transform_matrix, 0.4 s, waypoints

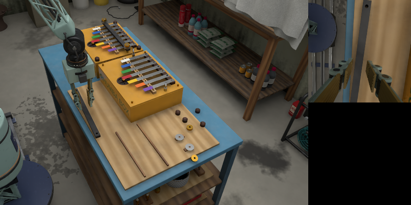R 492 -151 76, 0 0 -100, 100 -7 0, 38. Base. Camera 206 -1215 1072, 39 62 -68, 86 -51 3
matrix: 0.071 0.997 0.002 0.492 0.997 -0.071 0.000 -0.151 0.000 0.002 -1.000 0.076; gripper: 0.038
base: 0.000 0.000 0.000

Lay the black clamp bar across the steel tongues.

matrix: 0.066 0.998 0.000 0.491 0.998 -0.066 0.002 -0.151 0.001 0.000 -1.000 0.039
